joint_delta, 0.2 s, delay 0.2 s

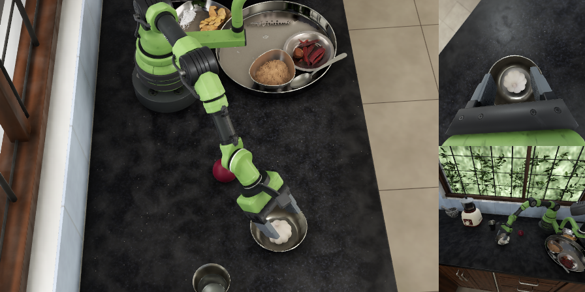R joints -24 69 67 63 20 88, 446 252 80, 42 49 -77, 76 -65 0, 64. Camera 1074 167 1373, -54 -3 -84, 4 100 -5

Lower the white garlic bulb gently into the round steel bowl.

R520342657494515484526
